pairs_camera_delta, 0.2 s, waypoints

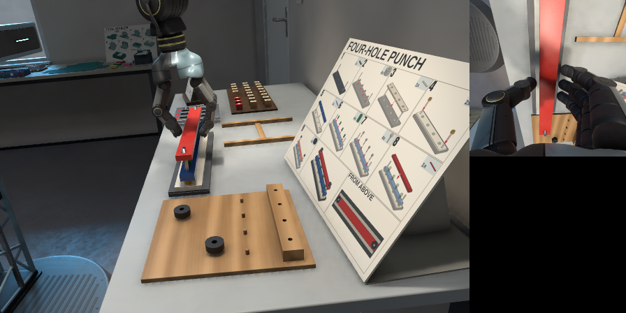R -106 -74 847, 16 90 40, 99 -15 -4, 42, tips 0 -34 176, 30 31 178, 0 31 178, -30 31 178. Base. Camera 360, -8 -91 -40

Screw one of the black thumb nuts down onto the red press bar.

position x=+0 y=-4 z=-2 grip=-1 thumb thumb_x=+0 thumb_y=+1 thumb_z=+0 index index_x=+0 index_y=-1 index_z=+0 middle middle_x=+0 middle_y=-1 middle_z=+0 ring ring_x=+0 ring_y=-1 ring_z=+0 | base forward=+0 left=+0 turn_left=+0.0
